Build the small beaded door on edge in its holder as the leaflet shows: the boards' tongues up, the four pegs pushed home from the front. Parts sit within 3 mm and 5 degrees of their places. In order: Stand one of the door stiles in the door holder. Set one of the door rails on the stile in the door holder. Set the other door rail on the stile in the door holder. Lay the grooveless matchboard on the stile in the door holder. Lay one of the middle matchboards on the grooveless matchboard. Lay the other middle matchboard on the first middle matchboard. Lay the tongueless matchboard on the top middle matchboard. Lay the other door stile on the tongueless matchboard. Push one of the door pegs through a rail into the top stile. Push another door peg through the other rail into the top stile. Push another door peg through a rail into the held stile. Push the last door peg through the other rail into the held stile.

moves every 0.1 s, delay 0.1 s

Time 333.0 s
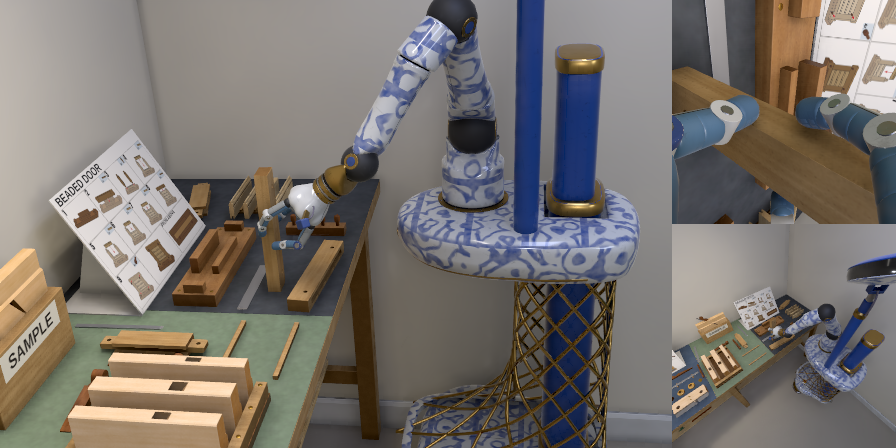C525 R451687647422562514453429553066t500469646i519509646m438535647e549585656

Ri507505500
hold
Ri502502500m501500500
hold
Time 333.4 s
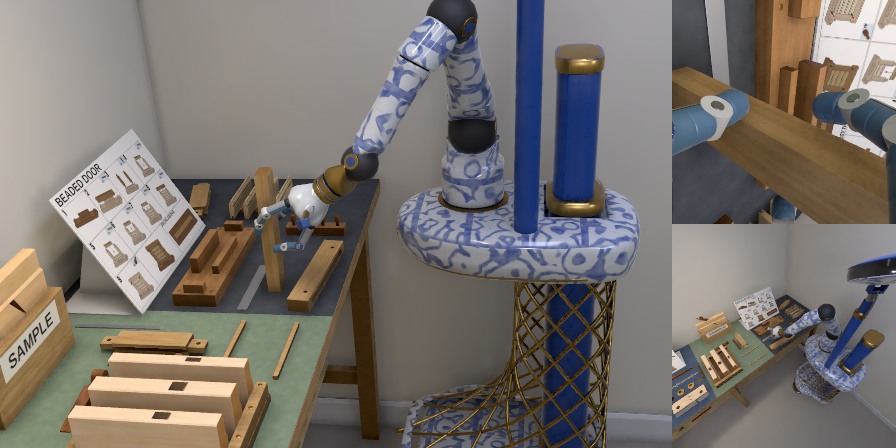C525 R451687647422562514453429553076t500467647i525514646m435537647e549585656

hold
hold
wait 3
Re495498505
Re486495514
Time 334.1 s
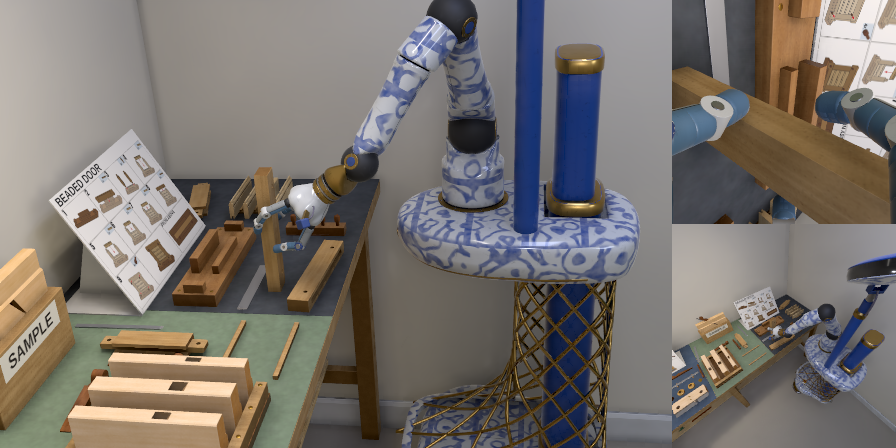C525 R451687647422562514453429553076t500467647i526515647m436537647e549585656

Re481494519
Re481495520
R500500500e481496520
Re482497519
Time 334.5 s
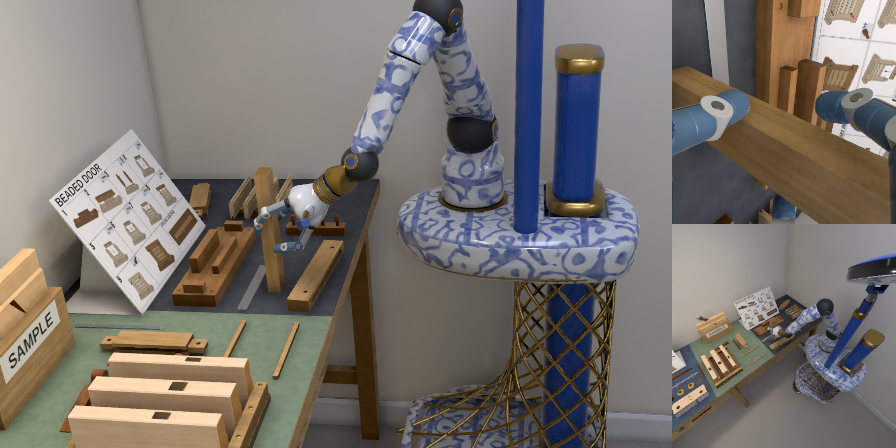C525 R451687647422561514454429553076t500467647i526515647m436537647e542583663

R500500500e482498519
Re483499518
R500500500e483500518
Re482501518
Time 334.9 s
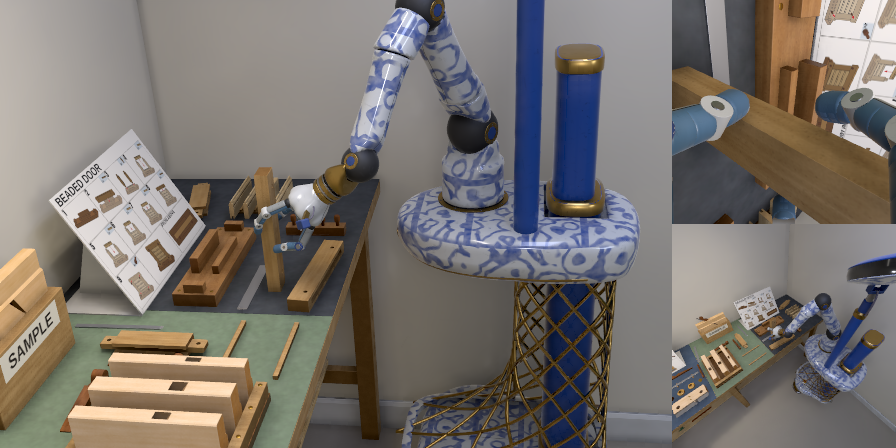C525 R451687647422561514454429553076t500467647i526515647m436537647e534583671

Re482502518
Re481503519
Re480505520
R500500499e478507521
